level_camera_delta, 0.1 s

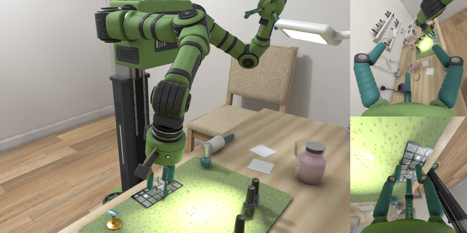R -37 403 564, -12 98 16, -98 -10 -14, 35. L 276 41 941, -42 16 -89, -87 20 45, 102. Camera 433, 0 38 93, 100 1 0

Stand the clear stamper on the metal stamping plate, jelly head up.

R500500500500500500518
